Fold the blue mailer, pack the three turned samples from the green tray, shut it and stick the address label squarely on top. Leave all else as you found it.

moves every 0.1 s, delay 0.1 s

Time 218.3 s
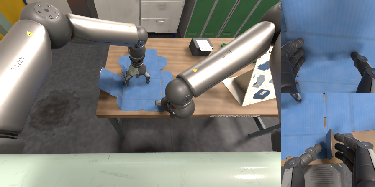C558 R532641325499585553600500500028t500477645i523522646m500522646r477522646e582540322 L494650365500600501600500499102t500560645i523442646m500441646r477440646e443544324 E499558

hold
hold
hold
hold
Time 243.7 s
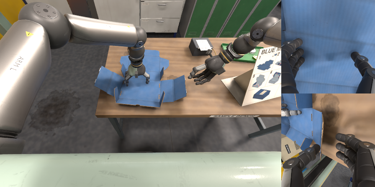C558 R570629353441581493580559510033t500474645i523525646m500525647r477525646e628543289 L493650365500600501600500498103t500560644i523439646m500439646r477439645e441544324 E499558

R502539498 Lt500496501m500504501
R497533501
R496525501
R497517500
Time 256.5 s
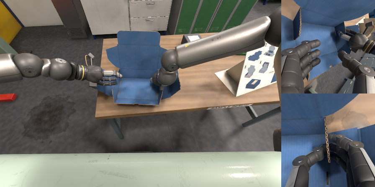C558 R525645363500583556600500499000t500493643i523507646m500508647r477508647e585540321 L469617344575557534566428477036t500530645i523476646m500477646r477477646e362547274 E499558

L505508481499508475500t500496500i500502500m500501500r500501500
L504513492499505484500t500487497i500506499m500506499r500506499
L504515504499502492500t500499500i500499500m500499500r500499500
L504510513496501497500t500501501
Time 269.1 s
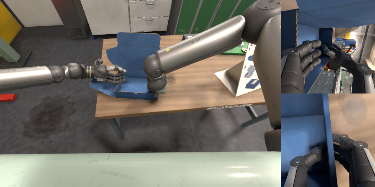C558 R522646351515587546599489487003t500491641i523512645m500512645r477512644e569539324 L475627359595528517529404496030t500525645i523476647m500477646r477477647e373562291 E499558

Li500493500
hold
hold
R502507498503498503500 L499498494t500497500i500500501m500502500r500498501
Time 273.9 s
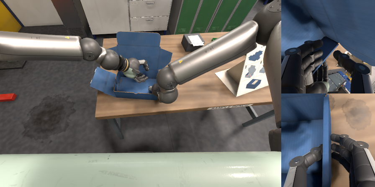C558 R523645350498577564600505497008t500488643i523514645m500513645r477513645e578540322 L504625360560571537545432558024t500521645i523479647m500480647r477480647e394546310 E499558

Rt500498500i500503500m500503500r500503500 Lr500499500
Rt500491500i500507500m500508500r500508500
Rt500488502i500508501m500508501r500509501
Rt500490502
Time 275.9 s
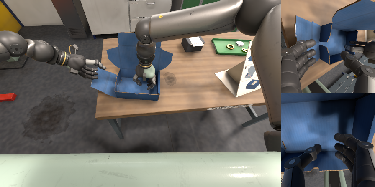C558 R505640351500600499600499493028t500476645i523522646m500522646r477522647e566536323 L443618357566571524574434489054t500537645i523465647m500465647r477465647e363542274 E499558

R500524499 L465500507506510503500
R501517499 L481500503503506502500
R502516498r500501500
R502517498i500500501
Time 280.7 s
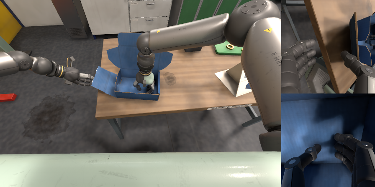C558 R504650352499600501600501493028t500476645i523521646m500521646r477521646e565543325 L430642360562574525578444472054t500537645i523465647m500465647r477465647e364549278 E499558

L526482499499502493500
Rr500505503 L529483499500501496500
L535484498
Ri500504501m500505502 L540487497500500501500
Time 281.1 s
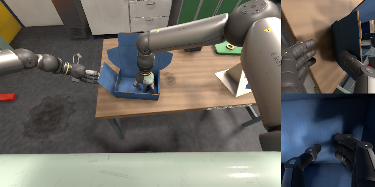C558 R504650352500600501600500493028t500476645i523522647m500522647r477521646e565543325 L442634360571567522570436470054t500537645i523465647m500465647r477465647e365549280 E499558

Rt500502499 L544491497500499502500
Rr500505503 L542497496500498505500e514495520
Rr500506503 L538503495501496510500e517492523
L532507492502495514500t500502500e519488524
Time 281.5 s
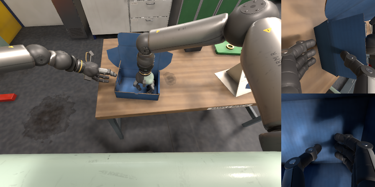C558 R504650352500600501600500493027t500477645i523521647m500521646r477521646e564543325 L459631359568569523573438471052t500535645i523465647m500465647r477465647e369547286 E499558

R503514494500501501500t500499500i500505501m500506502 L523510487502493517500e519488522
L514511487503492519500t500501500
Rr500507503 L506513492503493517500t500495500i500502500m500502500r500502500
L502514497503494515500t500487498i500506499m500506499r500506499
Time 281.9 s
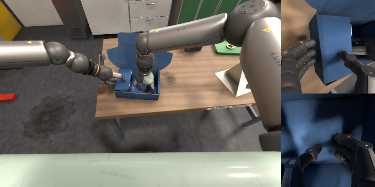C558 R504650352500600501600500493026t500477644i523522646m500521646r477521646e564542325 L469634354548582532588458477053t500536645i523465647m500465647r477465647e377542296 E499558

Rt500498501i500505502m500507502r500508503 L501516500503494514500t500477494i500511498m500511498r500511498
Rm500508502 L501516501504494513500t500480495i500510498m500510498r500510498
R503514494r500509503 L500515500503494513500t500487497i500508499m500507499r500507499
L500514500503494513500t500493499i500506500m500506500r500506500
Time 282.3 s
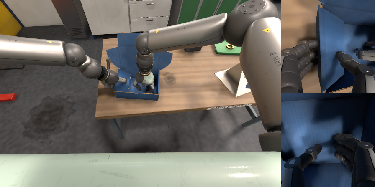C558 R504650352500600501600500493026t500477644i523522646m500521646r477521646e563543325 L469640354528588539596477483032t500523642i523473645m500473645r477473645e387540305 E499558

Ri500505502 L499511500503495511500t500495500i500506500m500507500r500507500
Rt500497501 L499509500503496508500t500495499i500507499m500507499r500507499
Rm500509503r500509504 L498507500502497505500t500493499i500507499m500507499r500507499
Rr500510504 L497505500502499503500t500492498i500506499m500507499r500507499
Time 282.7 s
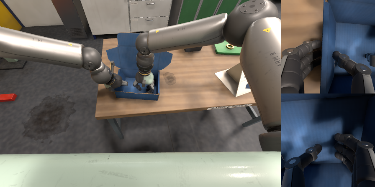C558 R504650352500600501600500493026t500477645i523522646m500521646r477521646e563543325 L468644354511589545599492490020t500517642i523479645m500479645r477479645e398540312 E499558

Rt500496502 L496504500t500491498i500506499
Rt500496501 L495504500t500489497m500506499r500506499
L494503501499500500500t500488497i500506499
L494503501499500499500t500486496r500506499
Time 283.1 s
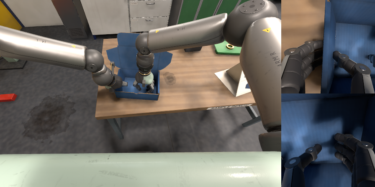C558 R504650352500600501600500493027t500477645i523522647m500521646r477521646e563543325 L467645355509588547599495490018t500517642i523482645m500482645r477482645e399540313 E499558

Rm500510503r500511504 L493503501499501498500t500485494m500506498
L493503501t500484494i500505498r500506498
L492503501500500499500t500483493i500505498
Ri500506501r500512503 L492503501500500499500t500482492i500505498
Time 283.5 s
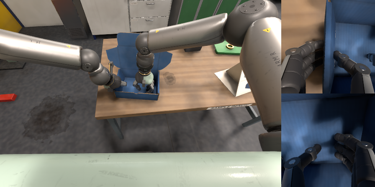C558 R504650352500600501600500493028t500476645i523522647m500521647r477521646e563543325 L467645355513588546599491489017t500518643i523483645m500483645r477484645e395540311 E499558

Rm500511502 Lt500481492i500505498m500506498r500506498
L492503501t500480491i500506498
Rr500513504 Lt500479491
Rt500498501m500511503 Lt500478490m500506498r500507498
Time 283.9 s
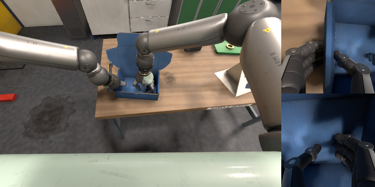C558 R503650352499600501600501493028t500476645i523523646m500522646r477521646e563543325 L466644355515587546599489488017t500519643i523484645m500484645r477484645e393541310 E499558

Lt500477490i500506498m500507498
Ri500505502m500511503 Lt500477489r500507497
Rr500513504 L492503501499500500500t500476488i500507497m500507497r500508497
L492503501499502498500t500475488m500508497
L493502501499503495500i500508497
Ri500504502 L493501501499503494500t500474487r500508497
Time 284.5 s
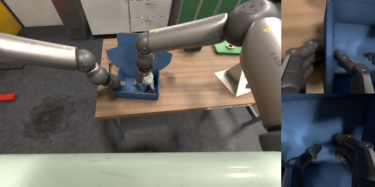C558 R503650352499600501600501493028t500476645i523523647m500522646r477522646e563543325 L466645355517587545598487487016t500519643i523485645m500485645r477484645e391541308 E499558

Rr500514504 L494500501499503494500t500473487m500508497r500509497
L495499501500503495500t500473486
L496498501500502496500r500508497e490500492
hold
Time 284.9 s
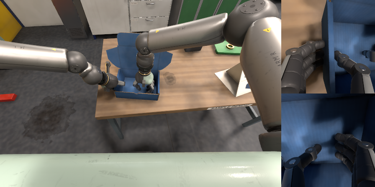C558 R504650352500600501600500493028t500476645i523523647m500522647r477522646e563542325 L466644354527586544596479482016t500519644i523485644m500485645r477485645e385543304 E499558

Rt500497500i500503501 Lt500472486i500509497m500510497r500510497
Li500510497m500511497r500511497
Li500510497r500511496
Ri500502501 L498498501t500479489i500511497m500512496r500512496
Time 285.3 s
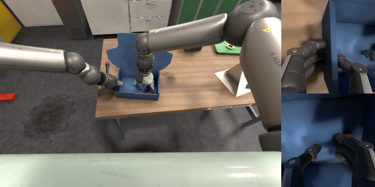C558 R504650352500600501600500492030t500475645i523523647m500523647r477522646e563543325 L466645354529586543596477482005t500510641i523487644m500487644r477487644e384543303 E499558

Rt500499500
L500500500500498504500
Rt500500501 L501501500501495509500
Ri500501501 L503503500501493513500t500479488i500509497m500510496r500510496
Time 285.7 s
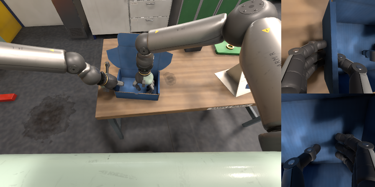C558 R504650352500600501600500492031t500474645i523524647m500523647r477523646e564543325 L466645355526586544596479483005t500511642i523489645m500489645r477488645e386543304 E499558

Rt500501500m500509503 L504504500501493514500
Rt500501500i500500501 L504506500500492514500t500479488i500510496m500511496r500511496
L504507500500492515500t500480489r500512495
L504508499500493513500i500511495m500512495
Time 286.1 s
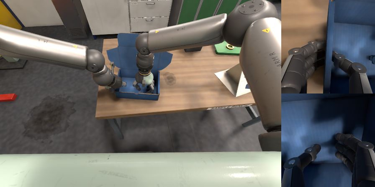C558 R504650352500600501600500492031t500475645i523524647m500523647r477523647e563543325 L466645355504588547600499493004t500509641i523488645m500488645r477488645e403539315 E499558

Rt500502500 L503508499500495509500
Ri500499501 L502508499499497505500t500483491i500512495m500513494r500514494
Ri500499501 L501508499499499502500
Ri500499500m500508502
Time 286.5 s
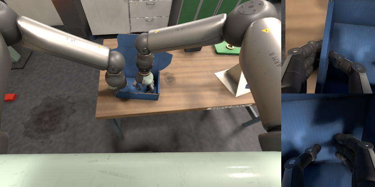C558 R504650352500600501600500492030t500475645i523524647m500523647r477523647e563543325 L467646355488587548599513501003t500507640i523487645m500487645r477487645e417539320 E499558

Lt500482490m500512495r500513495
hold
Rt500502499i500498500r500513504 L501507499
hold
R504505494 L500504499
R504493494t500500499i500498500 L500499499
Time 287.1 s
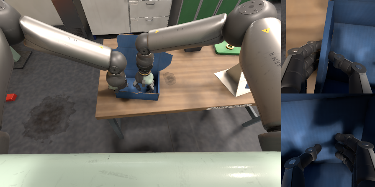C558 R504650352500600501600500492028t500477645i523523647m500522647r477522646e563543325 L467646355487587548599514501003t500507640i523487645m500486645r477486645e418539320 E499558

R504476496t500499501i500499500 L500498499
R502459498t500499501i500501500m500497499r500501500
R501451498i500501500m500493498r500491497 Lt500483491i500512495r500512495
R503452498502499500500m500493498r500489497 Lt500488495i500508497m500509497r500509497
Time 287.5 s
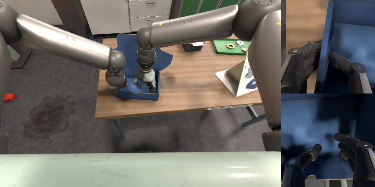C558 R505641349499600501600501492035t500476645i523522647m500529649r477534650e567536323 L466645354487587547599514501003t500507640i523487645m500486645r477486645e417538319 E499558

R515459498507498500500 Lt500490495m500508497r500508497
R528467497514497501500r500496499 L500499499t500489495
R538472498518497502500r500498499 L501490499i500508497
R541475497520497502500e550482477 L501478499t500488495i500509497m500509497r500510497
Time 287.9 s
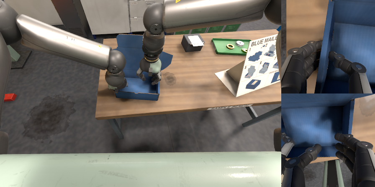C558 R511623349498599512600502495029t500476645i523522647m500523647r477523647e578525318 L467645354488587547599514501004t500508641i523486645m500486645r477486646e418538319 E499558

R541476497521497502500 L505475496500496500500t500486493m500510496r500511496
R539477497521496502500 L510480493500492500500
R535481498517497501500 L509489494500494500500t500486493m500509497r500510496
R528485499514498501500 L504496497t500484492i500509497m500510497r500511496
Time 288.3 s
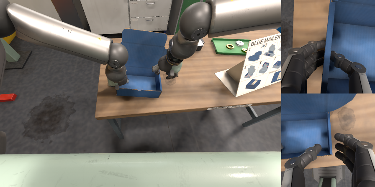C558 R528612350493591542600506502029t500476645i523522647m500523647r477522647e600519307 L468636353485587546599514506004t500509641i523487645m500487645r477486646e420532319 E499558

R515491499508499500500 L500499499500499500500t500481490i500510496m500511496r500512496
R504496499 Lt500479488i500512495m500513495r500514495
R499499499501500500500 Lt500478486r500514494
Lt500477486i500513495m500514494r500515494
